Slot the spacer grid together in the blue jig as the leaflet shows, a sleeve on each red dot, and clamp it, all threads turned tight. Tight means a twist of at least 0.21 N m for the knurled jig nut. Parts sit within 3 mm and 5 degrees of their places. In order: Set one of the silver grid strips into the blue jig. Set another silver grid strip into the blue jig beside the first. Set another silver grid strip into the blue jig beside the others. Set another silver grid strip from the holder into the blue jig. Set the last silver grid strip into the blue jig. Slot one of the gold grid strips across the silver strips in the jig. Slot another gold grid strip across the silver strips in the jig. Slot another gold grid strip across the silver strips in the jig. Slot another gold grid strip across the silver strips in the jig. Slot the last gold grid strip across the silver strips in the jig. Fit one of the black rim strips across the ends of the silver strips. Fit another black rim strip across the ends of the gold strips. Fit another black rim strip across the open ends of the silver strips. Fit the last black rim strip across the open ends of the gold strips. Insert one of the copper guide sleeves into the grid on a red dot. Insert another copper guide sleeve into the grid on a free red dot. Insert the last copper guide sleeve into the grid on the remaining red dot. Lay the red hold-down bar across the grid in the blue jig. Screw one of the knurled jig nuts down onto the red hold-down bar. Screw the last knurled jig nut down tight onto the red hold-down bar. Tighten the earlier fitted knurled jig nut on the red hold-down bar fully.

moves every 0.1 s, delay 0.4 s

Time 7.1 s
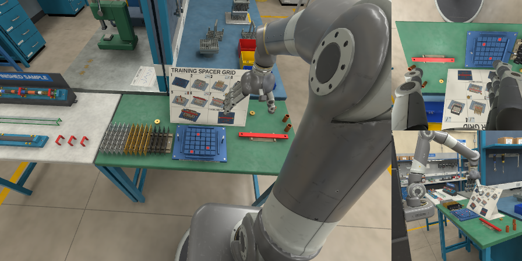C554 R552635375500600500400500509152t500408676i530590678m500590678r470590678e543525285

hold
B500500502
B500500509
B500500518
B500500527
R499500500 B500500534
R499500500 B500500542
B500500549
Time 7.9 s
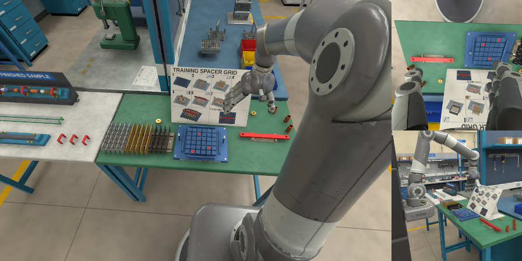C554 R552635375500600500400500509152t500408676i530590678m500590678r470590678e543525285

B500500556
R499500500 B500500562
B500500567
B500500571
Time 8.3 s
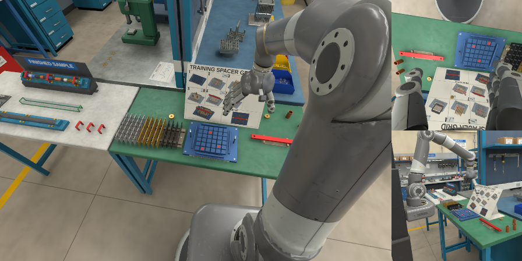C554 R552635375500600500400500509152t500408676i530590678m500590678r470590678e544525285

B500500574
B500500577
B500500579
B500500580
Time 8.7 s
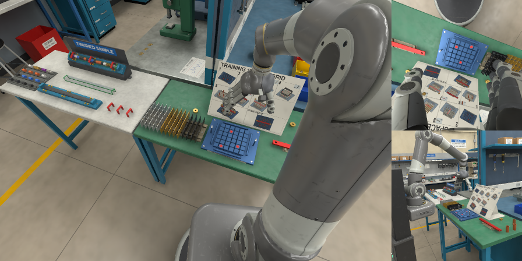C554 R552635375500600500400500509152t500408676i530590678m500590678r470590678e544525285

B500500580
B500500579
B500500577
B500500573
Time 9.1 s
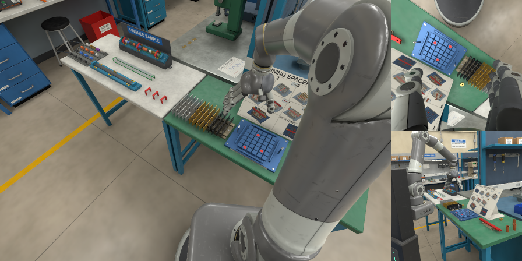C554 R552635375500600500400500509152t500408676i530590678m500590678r470590678e544525285

B500500570
B500500565
B500500560
B500500553
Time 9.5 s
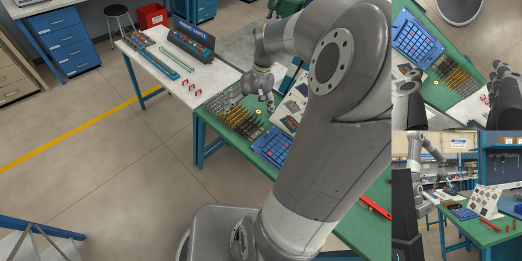C554 R552635375500600500400500509152t500408676i530590678m500590678r470590678e544525285

B500500546
B500500539
B500500531
R501500500 B500500523
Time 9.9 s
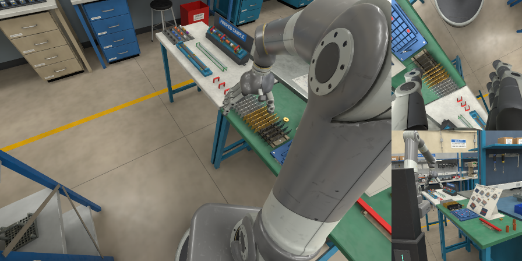C554 R552635375500600500400500509152t500408676i530590678m500590678r470590678e544525285

B500500514
R502500500 B501500506
B509500501
B523500500
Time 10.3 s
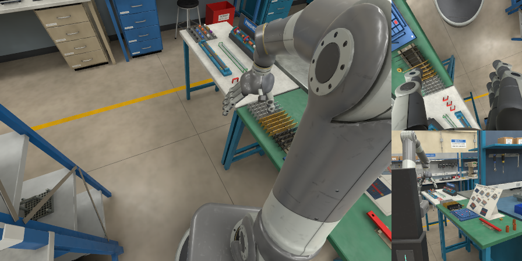C554 R552635375500600500400500509152t500408676i530590678m500590678r470590678e543525285

B536500499
R500501503 B540500499
B535500500
B521500500
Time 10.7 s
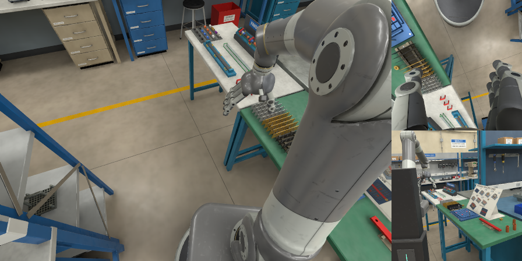C554 R552634375500600500400500509152t500408676i530590678m500590678r470590678e543525285

hold
hold
hold
hold
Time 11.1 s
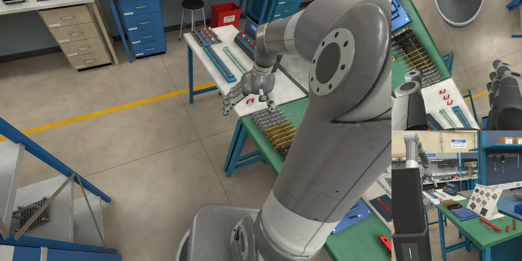C554 R552635375500600500400500509152t500408676i530590678m500590678r470590678e543525283

hold
hold
hold
hold
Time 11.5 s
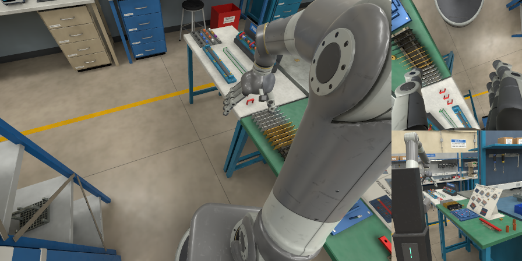C554 R552634375500600500400500509152t500408676i530590678m500590678r470590678e543525285

R502502502500505500500t500504500i500496500m500496500r500496500
R504503504500510500500t500512500i500488500m500488500r500488500
R506505506500515501500
R507506508500519501500t500510499i500490499m500490499r500490499
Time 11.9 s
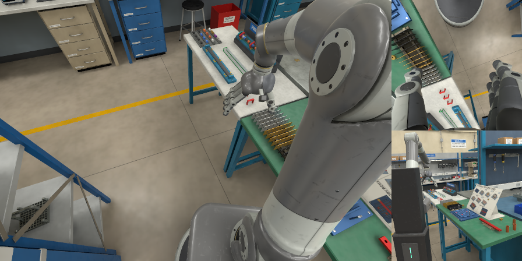C554 R552634375500600500400500509152t500408676i530590678m500590678r470590678e543525285

R508507509500522501500t500508499i500490499m500490499r500490499
R509508510501524501500t500507500i500489500m500489500r500489500
R510508510501525501500t500506500i500488500m500488500r500488500
R510508510501525501500t500507500i500487500m500487500r500487500
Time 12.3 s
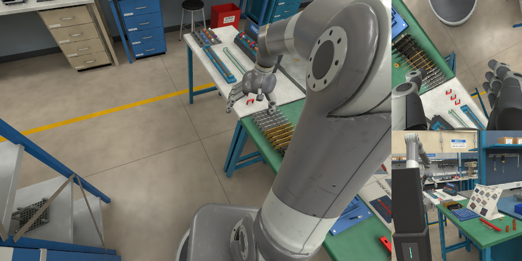C554 R554636377499600500404499527137t500419677i530579679m500579679r470579679e543525287

R510508510501525500500t500507499i500488500m500488500r500488500
R509507510501525500500t500508499i500488500m500488500r500488500
R509508510501525500500t500509499i500488500m500488500r500488500
R510508510501525501500t500510500i500488500m500488500r500488500
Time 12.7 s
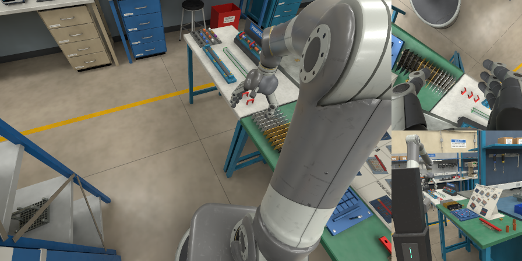C554 R558640381498600501421498561116t500426676i530565678m500565678r470565678e544527293

R510508510501525501500t500511500i500488500m500488500r500488500
R509508510501525500500t500511500i500488500m500488500r500488500
R509508510501525500500t500511500i500488500m500488500r500488500
R509508510502525500500t500511500i500488500m500488500r500488500
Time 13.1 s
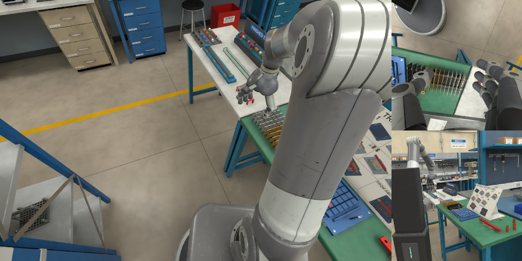C554 R562643386498600503450497587092t500435676i530551678m500551678r470551678e543529298

R510508510502525500500t500512500i500488500m500488500r500488500
R509508510501524499500t500512500i500488500m500488500r500488500
R509507510501525499500t500512500i500488500m500488500r500488500
R509508510501525500500t500512500i500488500m500488500r500488500
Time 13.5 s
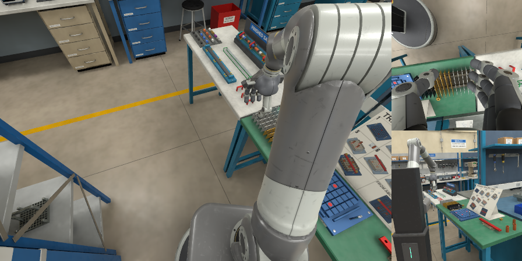C554 R567647391499600504488495599066t500447676i530537678m500537678r470537678e543532303

R509508510501525500500t500512500i500489500m500489500r500489500
R509508510502525499500t500512500i500495500m500495500r500495500
R509508510502525499500t500512500i500495500m500495500r500495500
R509507510501525499500t500512500
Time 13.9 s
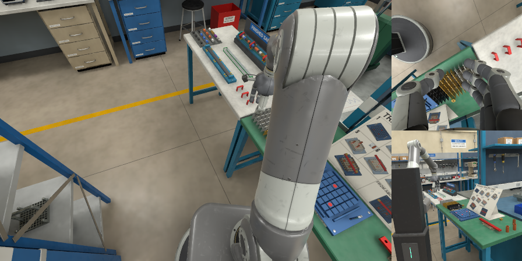C554 R571650395502600506526494596039t500460676i530523678m500523678r470523678e542535308

R510508511501525499500t500512500i500498500m500498500r500498500e490512516
R510508511501525499500t500503499i500498499m500498499r500498499e490513516
R508508510501525499500t500510496i500494498m500494498r500494498
R509508510501525499500t500502500i500499500m500499500r500499500
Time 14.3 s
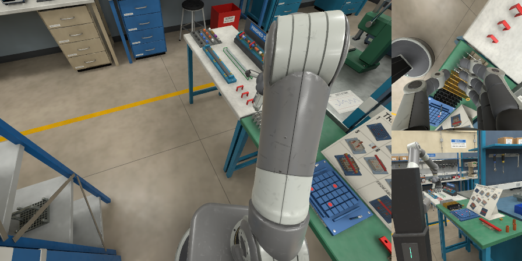C554 R575654400505600506561492579017t500474676i530514678m500514678r470514678e539539314

R510508510501525499500t500509498i500496499m500496499r500496499
R509508511501525499500t500514494i500494497m500494497r500494497
R509508511500525499500t500498501i500502500m500502500r500502500
R510508510500525499500t500497502i500505501m500504501r500505501
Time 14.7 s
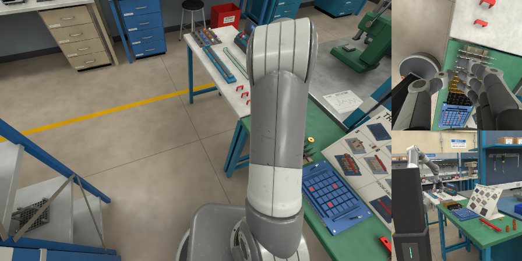C554 R579658405508600504587491549004t500483674i530510677m500510677r470510677e535544321

R510508510500525499500t500495503
R509508511500525499500t500498502m500502501
R509508511500525499500i500501501r500501501
R510508511500525499500
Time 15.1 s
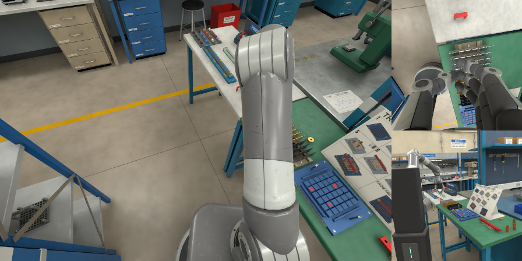C554 R584661409511599501599489512000t500488673i530508676m500510677r470508676e533552328

R510508510500525499500
R510508510500525498500
R509508511500525499500
R509509511500525499500
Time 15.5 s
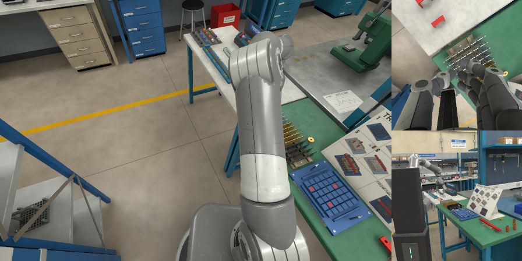C554 R588665414511599496596488473005t500485676i530513678m500513678r470513678e532562336

R511508510500524499500
R510508510500523499500
R509507509500522500500
R507508509500520500500
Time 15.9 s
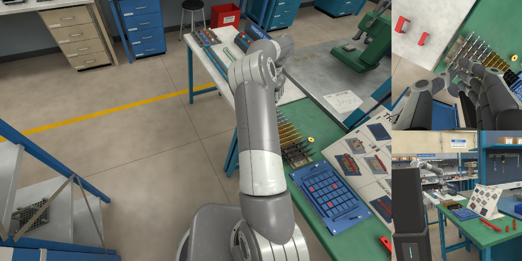C554 R592668419511599491577486438005t500485676i530513678m500513678r470513678e534572343

R506510507500515500500
R504513504500511500500
R503512502500506500500
R502508501500502500500
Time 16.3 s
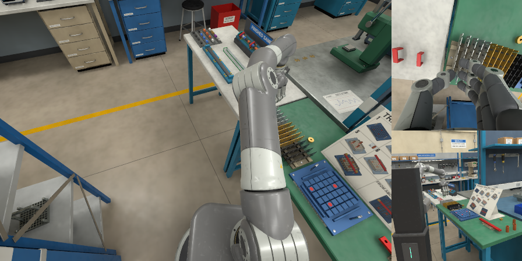C554 R596672423508599487551485415005t500485676i530513678m500513678r470513678e540584348

R500504501
hold
hold
hold
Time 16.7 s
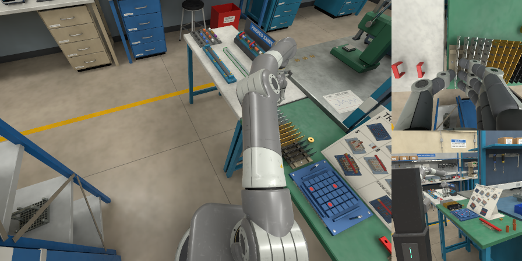C554 R598677425506599485538484409005t500485676i530513678m500513678r470513678e545591351

hold
R503492498500501500500
R506486497500502500500
R508496497
R507510498500501500500
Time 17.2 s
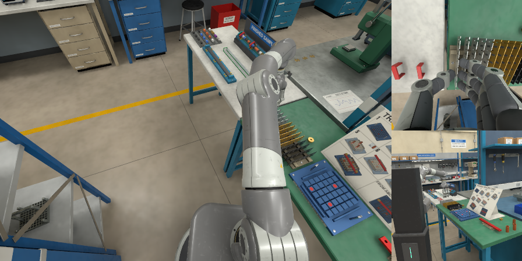C554 R598678425506599486538484409005t500485676i530513678m500513678r470513678e545592351

R504512499
R501505500
hold
hold
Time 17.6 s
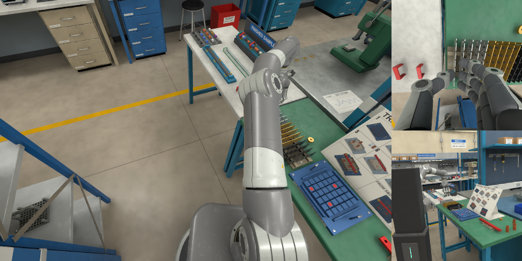C554 R600676424505599486536485408005t500485676i530513678m500513678r470513678e546590351

R500500500
hold
hold
R501509500
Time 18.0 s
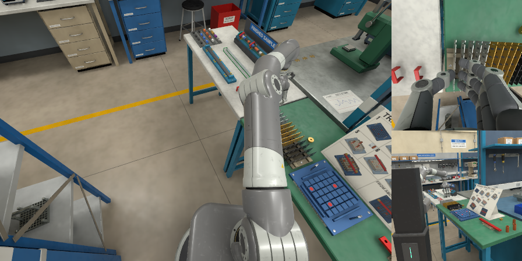C554 R601678424505599485536485408005t500485676i530513678m500513678r470513678e547592351

R501518500499500500500
R501519500
R500515500
R500512499
R500510500
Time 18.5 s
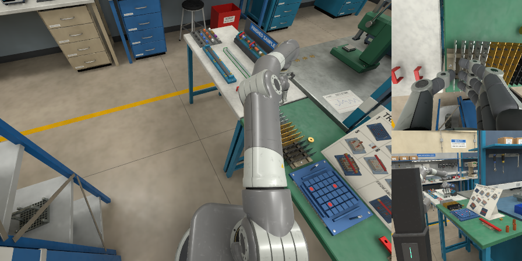C554 R601679424505599486536485408005t500485676i530513678m500513678r470513678e547592351

R500507501
R500505501
R499505501
R499504501
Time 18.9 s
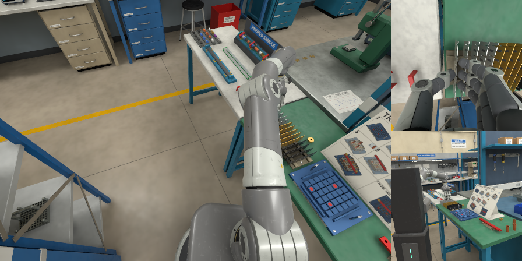C554 R601687424505599484536484408005t500485676i530513678m500513678r470513678e548596352

R500502501
hold
hold
hold
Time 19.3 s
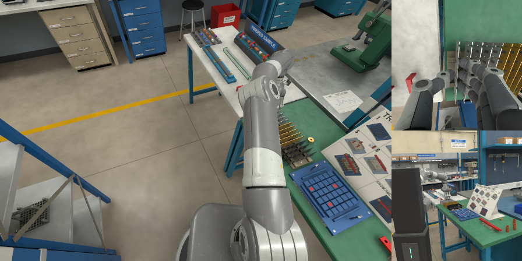C554 R601690424505599485536484408005t500485676i530513678m500513678r470513678e548598352

hold
Rt500505500i500495500m500495500r500495500
hold
Rt500505500i500495500m500495500r500495500
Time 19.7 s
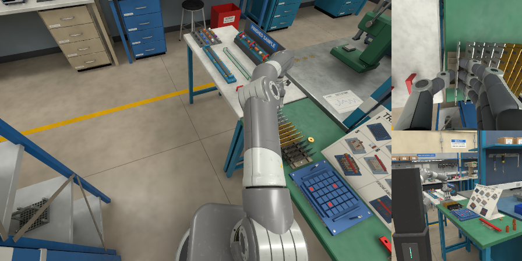C554 R601690424505599485536484408005t500485676i530513678m500513678r470513678e548599352

Rt500502499i500498499m500499499r500498499
Rt500512494i500494497m500494497r500494497
Rt500521488i500489494m500489494r500488494
Rt500525485i500486493m500486493r500486493
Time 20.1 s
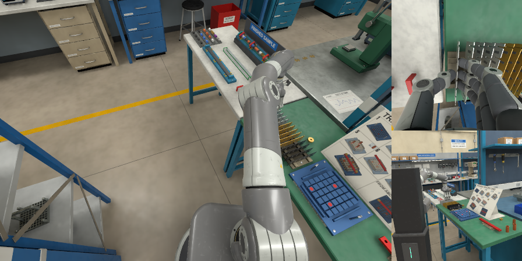C554 R601690424505599485536484408000t500487676i530511679m500510678r470511679e548599352

Rt500524486
Ri500486494m500486494r500485494
R500497500t500524487
R500493500
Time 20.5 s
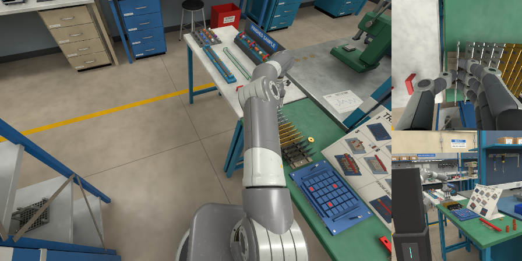C554 R601690424505599484536484408000t500490675i530509678m500509677r470509678e548599352

R500488500
R500484499
R500477499
R501471499
R504467493500498500500
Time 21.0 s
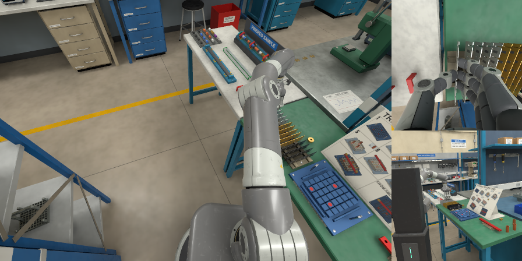C554 R601688424505599485536484408000t500490675i530509677m500509677r470509678e548598352

R509466482500493501500e490471491
R515473469500487501500
R521487458500481500500
R525497450500478500500
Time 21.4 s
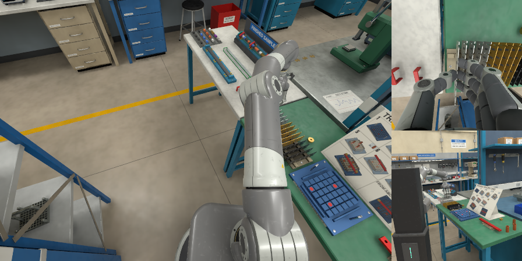C554 R601677424506599485536484408000t500490675i530509677m500509677r470509678e547593351

R526499446500477500500
R527499445500477500500
R527500446500476500500
R527500446500476500500
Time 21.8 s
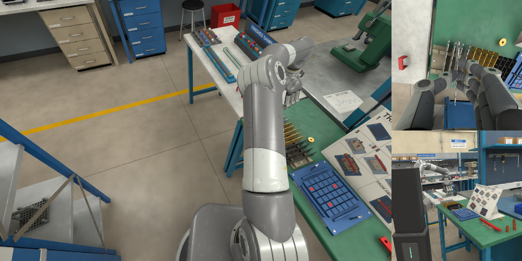C554 R609669408508599488557485419000t500490675i530509677m500509677r470509678e542577345

R527499445499477501500
R527499445499477501500
R527499446500476501500
R528499446500476500500
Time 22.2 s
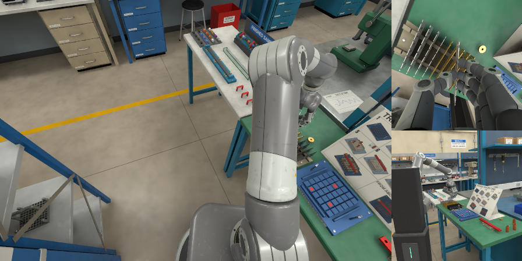C554 R621669384512599493582486445000t500490675i530509677m500509677r470509678e543559335

R528499446500476500500
R527500446500476501500
R527499446500477501500
R527500447499477501500
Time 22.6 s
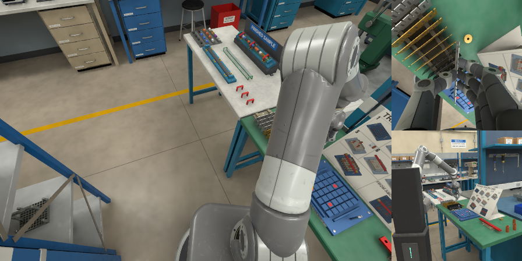C554 R633668360512599497597487478000t500490675i530509678m500509677r470509678e553546322

R526501449499478501500
R521511459499482501500r500485492
R513526473500488500500
R506533487500494500500
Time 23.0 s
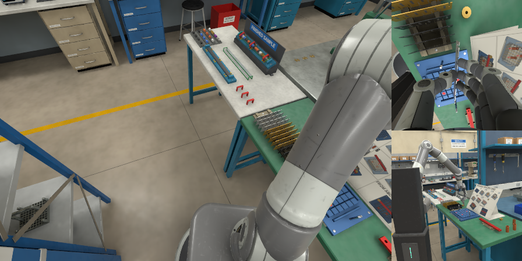C554 R646668336512599502598488514000t500490675i530509678m500509677r470509678e565538308

R502527496
R500517500
R500507500
hold
